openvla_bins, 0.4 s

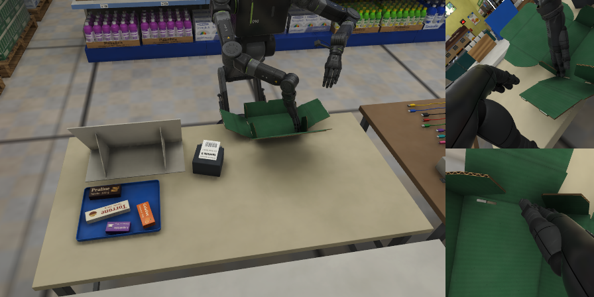R 290 -149 1595, -51 51 70, 83 52 22, 29, tips 55 104 74, 27 142 99, 4 153 102, -18 145 97, -40 122 86. L 519 -335 1618, -13 89 44, 29 -39 87, 96, tips 15 12 123, 21 -105 124, 4 -106 126, -12 -107 122, -28 -104 102. Base. Camera 1843, 2 -71 -71

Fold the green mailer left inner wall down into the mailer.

163 131 126 127 134 133 76 128 128 128 128 128 128 128 128 128 128 127 129 128 128 128 128 128 128 128 128 128 255 128 128 128 128 128 128 128 128 128 128 128 128 128 128 128 128 128 128
